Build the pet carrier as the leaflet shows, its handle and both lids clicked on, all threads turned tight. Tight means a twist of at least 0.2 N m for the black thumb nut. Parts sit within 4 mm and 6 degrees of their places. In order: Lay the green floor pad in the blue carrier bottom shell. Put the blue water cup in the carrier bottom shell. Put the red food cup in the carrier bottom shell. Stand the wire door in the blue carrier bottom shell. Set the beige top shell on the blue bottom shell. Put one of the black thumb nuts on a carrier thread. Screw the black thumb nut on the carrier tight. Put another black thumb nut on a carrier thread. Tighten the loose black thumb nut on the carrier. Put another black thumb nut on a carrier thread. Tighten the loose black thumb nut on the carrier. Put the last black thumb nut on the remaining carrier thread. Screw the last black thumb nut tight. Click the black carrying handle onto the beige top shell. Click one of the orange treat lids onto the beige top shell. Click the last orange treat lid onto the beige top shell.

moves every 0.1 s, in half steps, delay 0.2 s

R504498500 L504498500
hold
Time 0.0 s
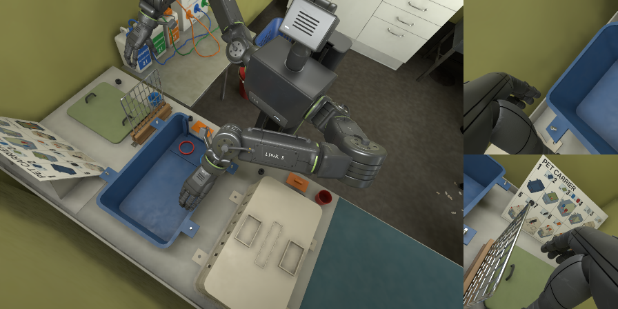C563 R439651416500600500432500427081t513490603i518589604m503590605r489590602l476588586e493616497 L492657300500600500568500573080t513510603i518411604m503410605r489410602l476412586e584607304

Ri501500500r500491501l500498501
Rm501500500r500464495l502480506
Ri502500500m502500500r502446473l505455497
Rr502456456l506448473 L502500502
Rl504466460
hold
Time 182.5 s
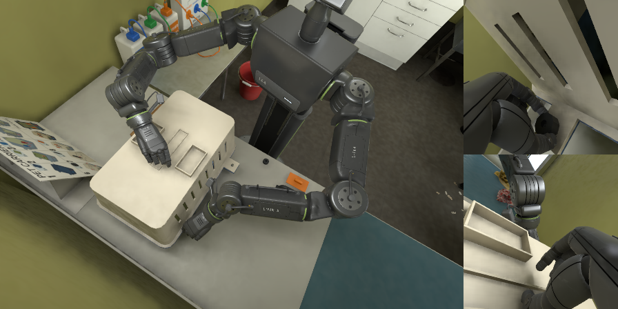C563 R469652320517595475554470422017t513519603i513561605m505536563r492534556l482533550e454641417 L491689279493600496581508558009t511476604i515445605m505464558r492466552l482467547e588636290

Rt498480501 Lr500500498
Rt499480501 Lm500500497r500500498l500499498
hold
Rt499481501 L498500500500510500500m500499498r500499498l500500498
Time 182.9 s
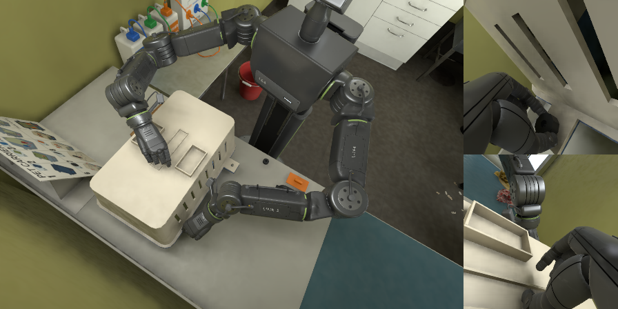C563 R469652320517595475554470422016t513520603i513561605m505536563r492534556l482533550e454641417 L491689279493600496581508558009t512476604i514445605m505464555r492466550l482466545e588636290

Rt499480501 L498500500500522500500
L500500500500536500500t507469485i504529486l500499499
L498500500500544500500
L498500500500548502500m500499499r500499499
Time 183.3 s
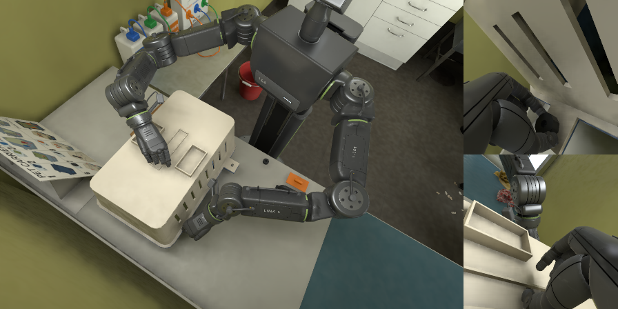C563 R469652320517595475554470422016t513520603i513561605m505536563r492534556l482533550e454641417 L492689279493600497588508546010t514476604i513444605m505463553r492465548l482466543e589635290

L498500500500548502500
L498500502500548502500t501470486l500500499
L498500502500548500500
Rt498481501 L498500502500548500500
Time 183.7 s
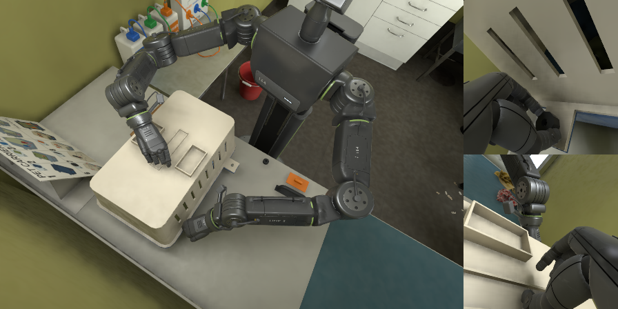C563 R469652319517595475554470422017t513519603i513561605m505536563r492534556l482533550e454641417 L492689278492600499598508520009t518475604i512444605m505462552r492465547l482465543e591635289

L496500502500548500500
L496500502500548502500t498471487i506530486r499499500e482510505
Rt498482502 L498500502500548502500
L498500502500548500500
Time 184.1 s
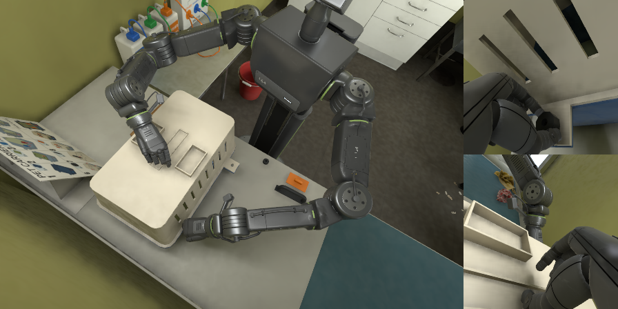C563 R469652320517595475554470422017t513519603i513561605m505536563r492534556l482533550e454641417 L491689278492600501600508497009t518475604i512444605m505462552r492464547l481465542e590636290

L498500502500548500500
L498500502500546500500
L498500504500540502500
Rt498480501 L498500504500528502500t497471486i506530485
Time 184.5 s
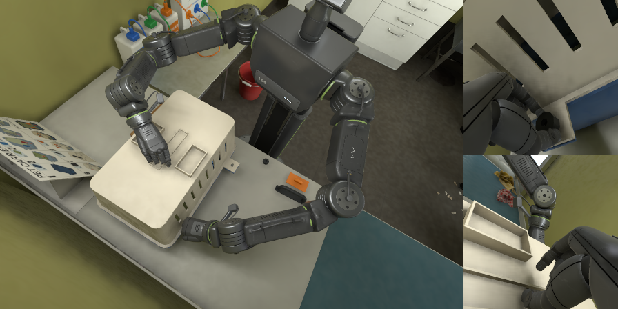C563 R469652320517595475554470422016t513520604i513561605m505536563r492534556l482533550e454641417 L491689278492600503594509467009t517475604i512444605m505462552r491464547l481465542e585638291

hold
hold
hold
hold
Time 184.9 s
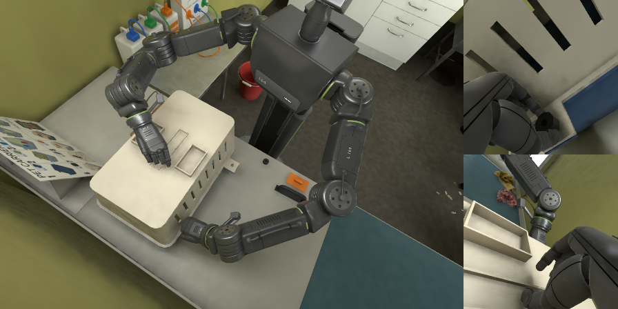C563 R469652320517595475554470422016t513520604i513561605m505536563r492534556l482533550e454641417 L491689278491600504591510459010t516475604i512444605m505462552r491464547l481465542e583639292

L498500504500496498500t497477491i504524490
Rt498480500 L496500504500488498500t499492498i502509498
L498500504500468498500t500501500i498500500
Rt498480500 L498500502498446498500i496498500
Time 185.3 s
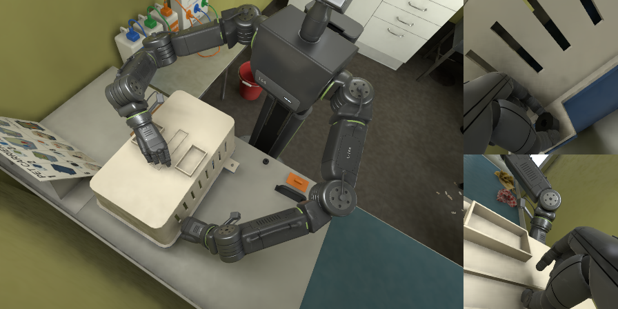C563 R469652320517595475554470422016t513520604i513561605m505536563r492534556l482533550e454641417 L491689278492600504592509461010t515477604i517445605m505462552r491464547l481465542e583639292

L500500502498428498500t502500500i499497500e539466483
Rt498480501 L498500502500418500500t502501500i499498500
L498500504500412502500t502502499i499497499
L498500504500410502500i499497499
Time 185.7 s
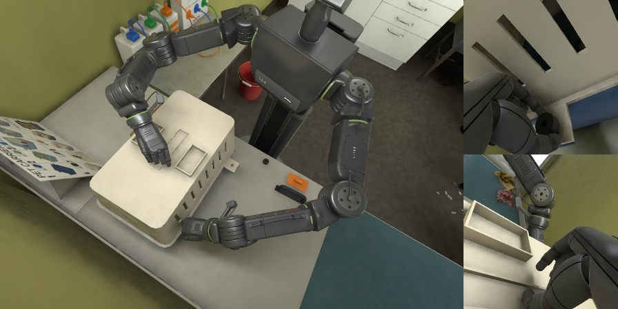C563 R469652320517595475554470422016t513520603i513561605m505536563r492534556l482533550e454641417 L491689278493600500600507496015t516479604i513441605m505462552r491464547l481465542e589635290

L498500504500410502500t499503500i500498500m500501502r500500501l500500501
Rt498481502 L496498502500414502500t498502501i500500501m500502506r500502505l501502504
L496498500500436502500t497502501m500501507r500501503l500501503
Rt498480501 Lm500501506r500502505l501501505
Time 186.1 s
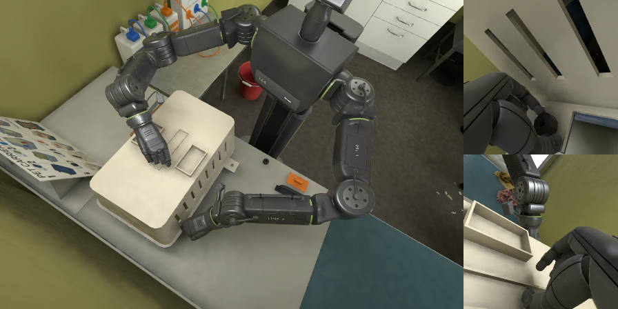C563 R469652320517595475554470422016t513520604i513561605m505536563r492534556l482533550e454641417 L491689279493600497587507549018t515482604i512439605m505464556r491465550l482466545e589633289

Lt498500500m500500505r500501504
Lm500500502l501501503
Rt498479501 Lm500500502l500501502
Lm500499501r500500501l500500501
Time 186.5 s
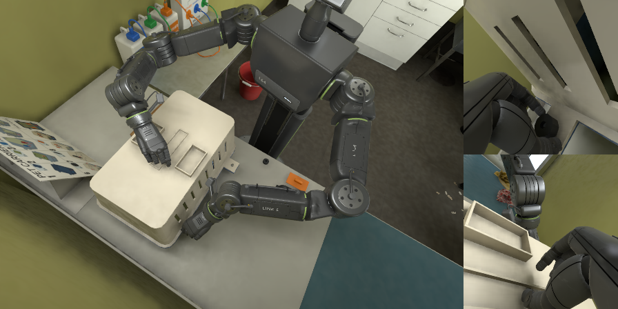C563 R469652320517595475554470422016t513520604i513561605m505536563r492534556l482533550e454641417 L491689279493600496581508558018t513483604i513439606m505464561r491466555l482468549e588634290

Lt500495500i500506500l500500501
Rt498479501 Lt500489500
Lt500489500i500507500
Lt500497499i501507498
Lt502487495i503518494m500500498r500500499l500500499
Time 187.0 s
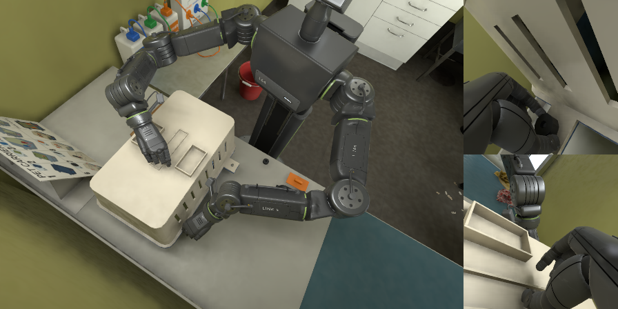C563 R469652320517595474554470422016t513520604i513561605m505536563r492534556l482533550e454641417 L491689279493600496581508558012t512478605i512443606m505463562r491466555l482467550e588634290

Rt498478501 Lt503475489i505528487m500500497r500500497l501500498
Lt504469486i506532484
Lm500500497l501499498
Lt504469486r500500498l501500498
Lm500500497r500500498
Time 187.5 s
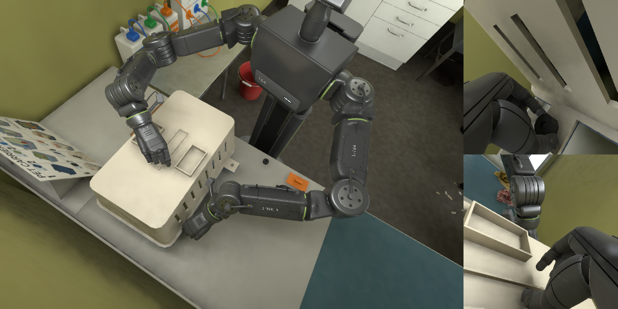C563 R469652320517595475554470422016t513520604i513561605m505536563r492534556l482533550e454641417 L491689279493600496581508558010t513477604i513445605m505463559r491466553l482467548e588634290

Rt497477500 Lr500500498l500500498
hold
Lm500500498r500500498l500500498
hold
Rt497477499
Rt497476499 L500500498498510500500i506532484m500499498r500499498l500499499
L500500498498524500500
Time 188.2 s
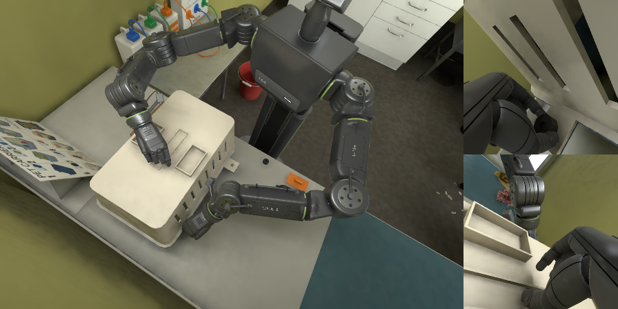C563 R469652320517595475554470422016t513520604i513561605m505536563r492534556l482533550e454641417 L491689279493600496582508557010t514477604i513445605m505463554r492467549l482467544e587634290

L500500498500536500500e510484495
Rt498478501 L500500498500544500500
L500500500500546500500
Rt499480501 L498500500500548502500t499473489i505529487r500499499l500499499
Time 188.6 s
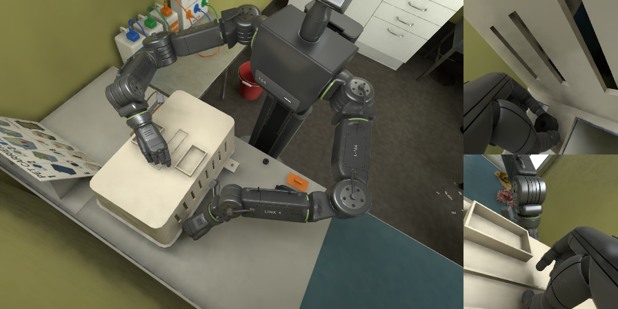C563 R469652320517595475554470422017t513519603i513561605m505536563r492534556l482533550e454641417 L491689279493600497591508540010t515476604i513445605m505462553r492466548l482466544e589632289

L498500500500548502500t498479493i504524491
L498500500500548500500t497478492i505525490
Rt499481501 L498500500500548500500t497475490i505528487r500499500
L498500502500548500500t497472488i505531485
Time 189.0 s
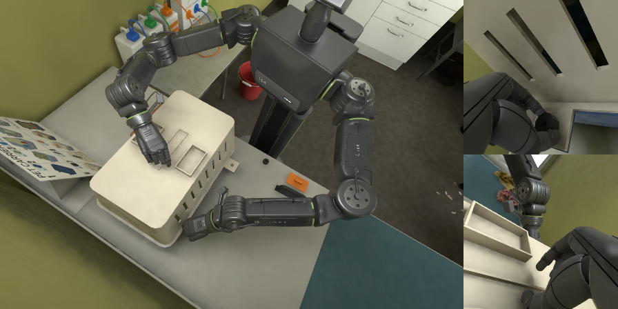C563 R469652320517595475554470422017t513519603i513561605m505536563r492534556l482533550e454641417 L491689279492600499598508518010t517476604i514445605m505462553r492465547l482465543e590631289

L498498500500540502500t496471487i506532484
Rt499481501 L498500502500530502500
L498498502500522500500
L498500502500518500500
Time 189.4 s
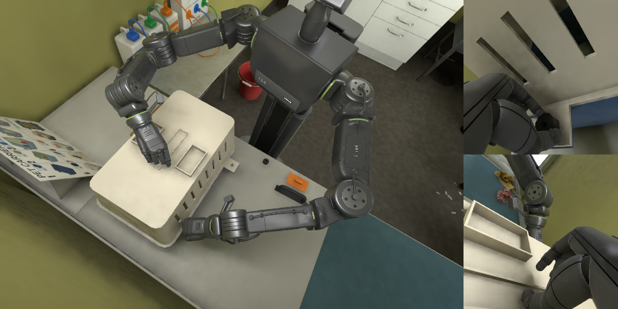C563 R469652320517595475554470422016t514520603i513561605m505536563r492534556l482533550e454641417 L491689278491600501599509493009t519476604i513446605m505462553r492464547l482465543e589634289

L498500502500518500500t493471487
L498498502500518500500
Rt498481501 L498500502500518500500
L498500502500518500500t492471486i506532483
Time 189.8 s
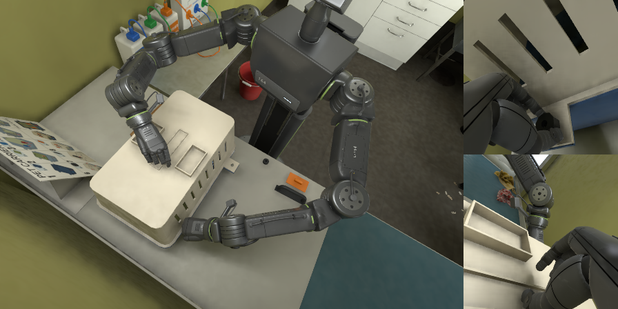C563 R469652320517595475554470422016t514520603i513561605m505536563r492534556l482533550e454641417 L491689278492600502598509484009t519476604i513446605m505462553r492464547l482465543e588635290

L498500502500518500500
L498498502500518500500t491471486
L498498502500516500500
Rt498482502 L498500502500516500500e488500505
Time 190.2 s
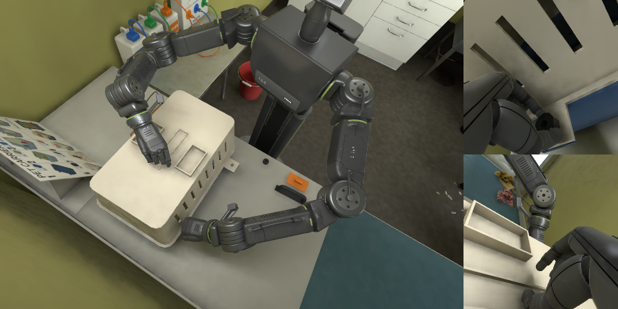C563 R469652320517595475554470422016t513520603i513561605m505536563r492534556l482533550e454641417 L491689278492600503597509476009t519476604i513446605m505462553r492464547l482465543e586637291

L500500502500516500500t490471487
L500498502500516500500
Rt498481501 L498498502500514500500t489471486
L498498502500514500500
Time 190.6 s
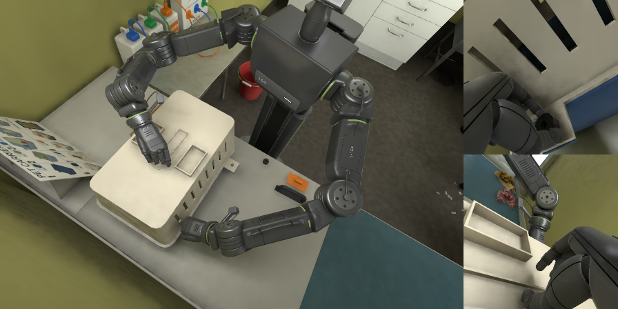C563 R469652320517595475554470422016t513520603i513561605m505536563r492534556l482533550e454641417 L491689279492600503594509467009t519476604i513446605m505462553r492464547l482465543e585637291

L498500502500514500500
L498500502500514500500
Lt488471486i506533482
hold
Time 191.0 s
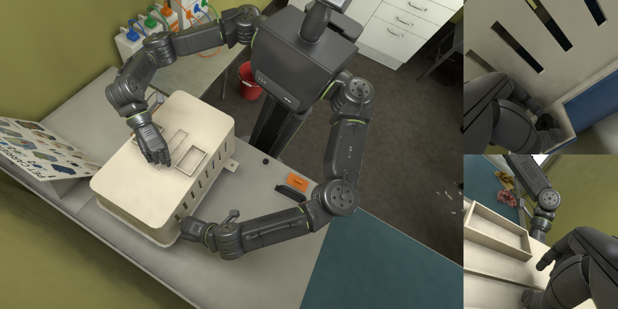C563 R469652320517595475554470422016t513520603i513561605m505536563r492534556l482533550e454641417 L491689279492600504591509461009t519476604i513446605m505462553r492464547l482465543e583638292

hold
R498500500500500500500t498480501 L498500500500500500500
hold
hold
L500500502
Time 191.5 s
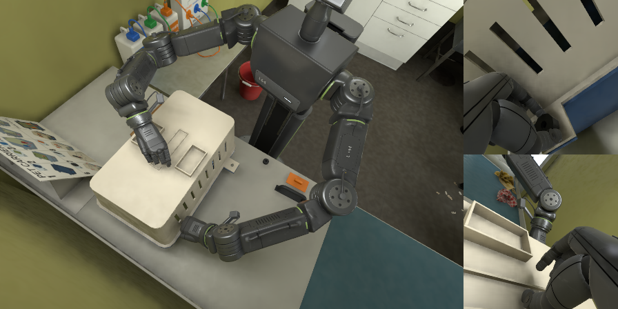C563 R469652319516595475554470421020t513516604i513561605m505536563r492534556l482533550e454640417 L491689279492600504591509460009t518476604i513446605m505462553r492464547l482465543e583638292

Rt498487500
Rt499490500 L498500502500500500500
Rt499492501
Rt499494501
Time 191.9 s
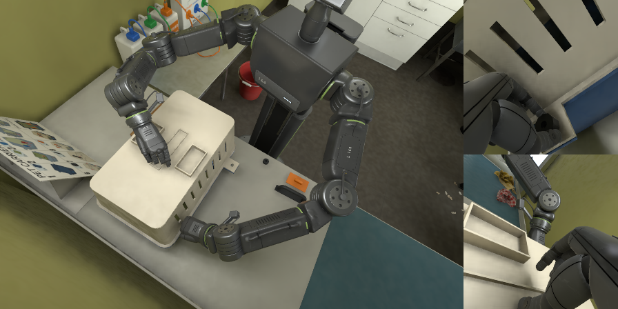C563 R469651319516595475554470422025t512511605i513561605m505536563r492534556l482533550e454640417 L491689279492600504592509461010t517476604i513446605m505462553r492464547l482465543e583638292

Rt499495501
Rt499491499i500504500 Lt494476491i505526488
R498502502 Lt496492498i502509497
R498492504t499491499 L500498502t500501500i500499500
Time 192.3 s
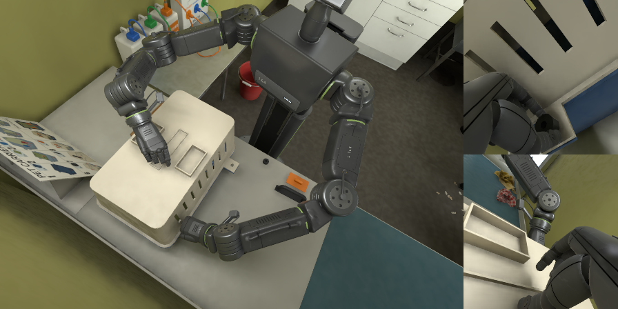C563 R469651320516595475554470421024t512512606i513561605m505536563r492534556l482533550e454640417 L491689279492600504592509461010t517477604i513446605m505462553r492464547l482465543e583638292

R493474515500504498500t499492499 L500492502t499501500i500498500
R484456531500510498500t499494499 L502482502t498501500i500498500
R468448560502522500500 L502460504498502500500t498501500i500498500
R456452585502532502500t500505500 L504438504t498503500i500496500m500500501r500501501l500500501
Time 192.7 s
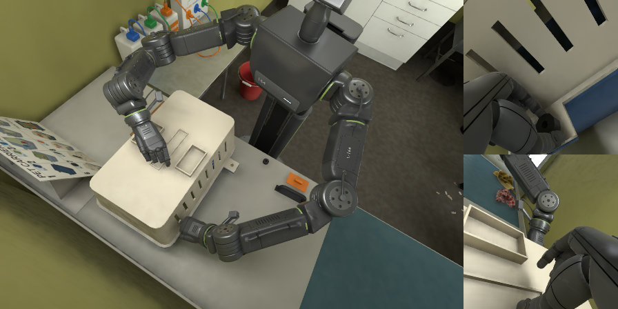C563 R467647322516595475551470420033t512505604i513565605m505536563r492534556l482533550e453639419 L491688278492600505592509461014t518480604i513444605m505462553r492464547l482465543e583637291

R439468610504542502500t501508500 L511428507t496503500i500496500m500501505r500502503
R428486625506550502500t501508500 L521434511m500502506r500501505l500501503
R423504634508554501500e504476650 L533464514t497501500m500501506r500501504l501503504
R423518634510554501500e516474651 L541498515t498500500m500500505l501502505
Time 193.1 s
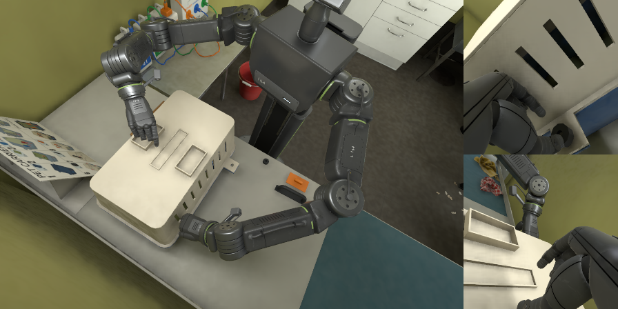C563 R456642340509596474530472409026t513512604i513565605m505536563r492534556l482533550e451636437 L492677279492600504591509460018t515483604i513439605m505464558r492466551l481466545e586633290

R425536631510554501500e528470646 L539524511r500500502
R426552625510552499500 L531534510r500500502
R428568621510550499500 L519526507l500500501
R430576619510548499500 Lm500500501r500500502l500500501
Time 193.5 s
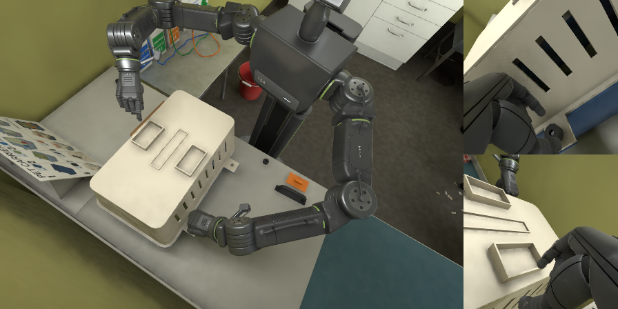C563 R443649361501597477501477403025t513513604i513565605m505536563r492534556l482533550e455631462 L498680281492600504591509460019t513483604i513439605m505463562r492466553l482468549e592633289

R430580619508548499500 L504504502
R432582619508548499500
R432582619508548499500
R432582617508548497500
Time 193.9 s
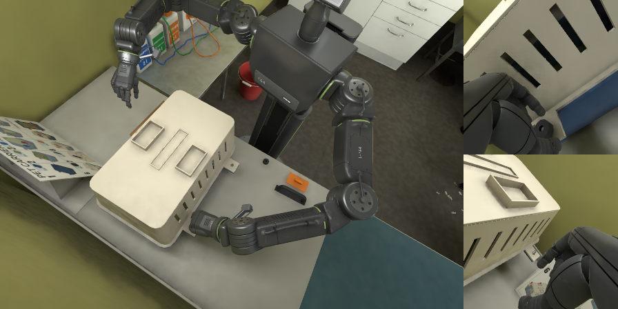C563 R431662381496598482473481405025t513513604i513565605m505536563r492534556l482533550e464624480 L498681282492600504591509460019t513483604i513439605m506464562r492466555l482468550e593634289

R432580617508548497500
R430580617508550497500
R430580617508550497500
R430582617508550495500
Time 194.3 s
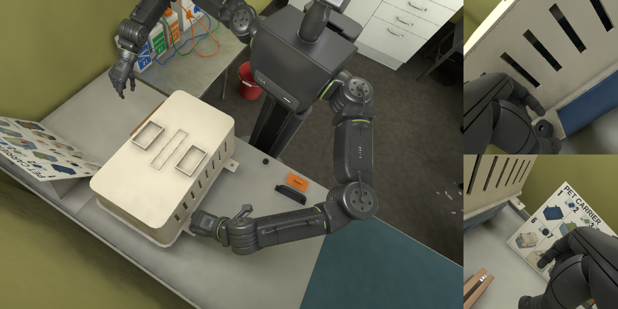C563 R419676401494599487448486416025t513513604i513565605m505536563r492534556l482533550e470616487 L498681282492600504591509460019t513483604i513439605m506464562r492466555l482468550e593634289

R432582617508548495500
R430582617508548495500
R430582617508548495500
R430582617506550496500
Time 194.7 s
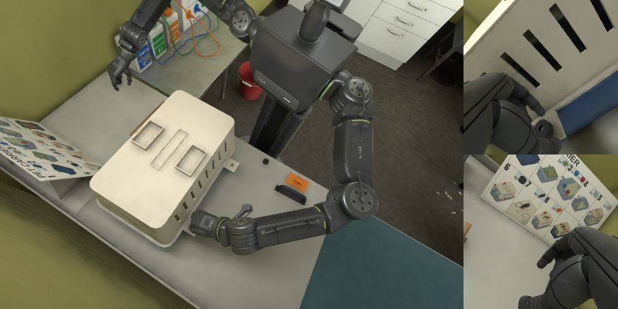C563 R407690420494600493426491433025t513513604i513565605m505536563r492534556l482533550e472614489 L498681282492600504591509460019t513483604i513439605m506464562r492466555l482468550e593634289

R430582617506550496500
R430582617506548494500
R431576611506546494500
R439570600504542494500
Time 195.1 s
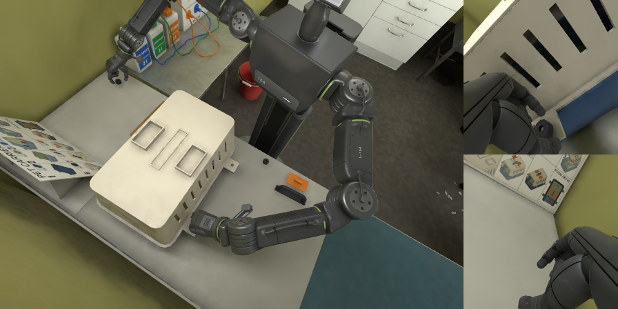C563 R397702438496600496412495453025t513513604i513565605m505536563r492534556l482533550e470618487 L498681282492600504591509460019t513483604i513439605m506464562r492466555l482468550e593634289

R451554578504534496500
R466540556502524498500
R480522531502514500500
hold
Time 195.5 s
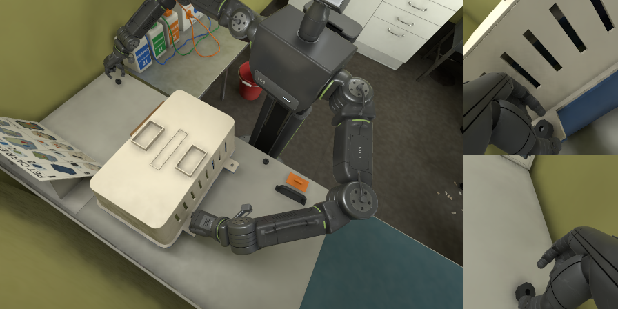C563 R388713453499600499404499473025t513513604i513565605m505536563r492534556l482533550e467625484 L498681282492600504591509460019t513483604i513439605m505464562r492466555l482468550e593634289

hold
hold
hold
hold
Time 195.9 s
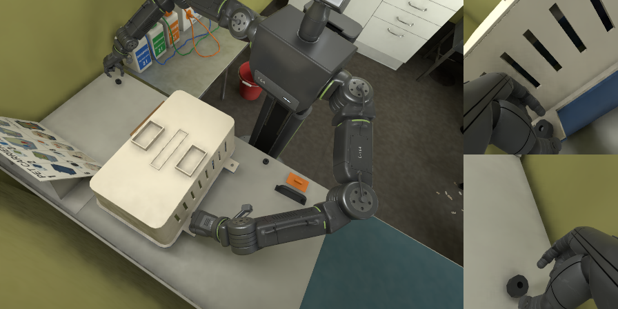C563 R387714454499600499403499475025t513513604i513565605m505536563r492534556l482533550e466627483 L498681282492600504591509460019t513483604i513439605m506464562r492466555l482468550e593634289

hold
R504496496 L506498500
L508498499
R504496496
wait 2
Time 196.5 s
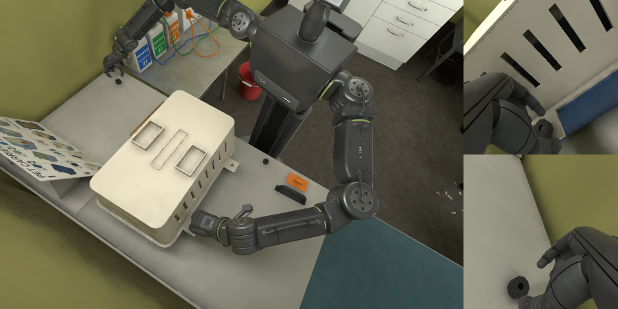C563 R387714454499600499403499475025t513513604i513565605m505536563r492534556l482533550e466627483 L499681281492600504591509460019t513483604i513439605m505464562r492466555l482468550e594634289

R504510500
R504522500
R504536500
R504542500
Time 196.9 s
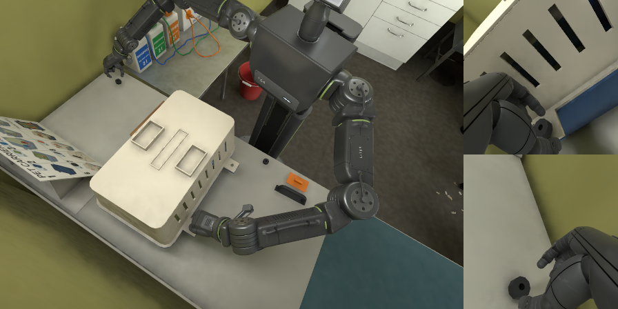C563 R387715454499600499403499475025t513513604i513565605m505536563r492534556l482533550e466628482 L499681281492600504591509460019t513483604i513439605m506464562r492466555l482468550e594634289

R502538500
R502526500
hold
R504504502502500502500
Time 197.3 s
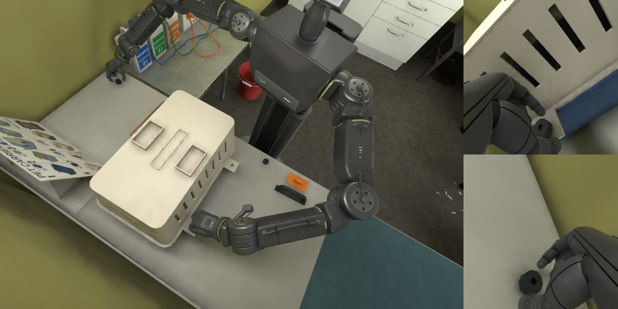C563 R387722453499600499403499475025t513513604i513565605m505536563r492534556l482533550e465632480 L499681281492600504591509460019t513483604i513439605m506464562r492466555l482468550e594634289

hold
hold
R502498500
hold
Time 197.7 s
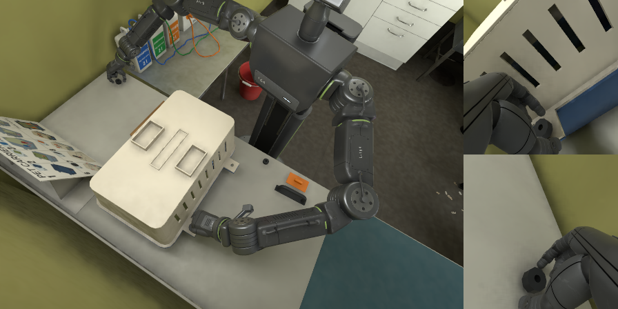C563 R387723454498600500403498475025t513513604i513565605m505536563r492534556l482533550e465632480 L499681281492600504591509460019t513483604i513439605m506464562r492466555l482468550e594634289

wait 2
Rt500505500i500494500
Rt500510500i500489500
Rt500511500i500494500
Rt500504500i500494500
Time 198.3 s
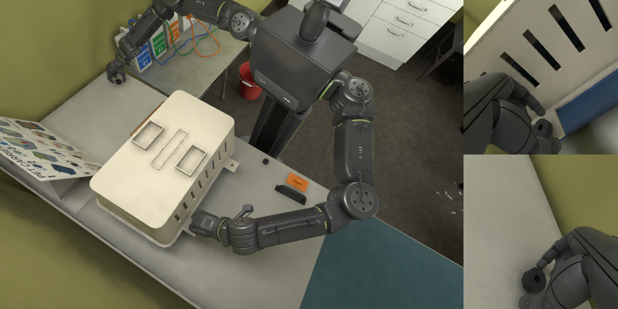C563 R387723454498600500403498475018t513517604i513560606m505536563r492534556l482533550e465632480 L499681281492600504591509460019t513483604i513439605m506464562r492466555l482468550e594634289

Rt500499500i500498500
Rt500503499i501491498m500500499r500500499l500500499
Rt501511497i502487496m500500497r500500497l500500498
Rt501516496i502485495l501500498
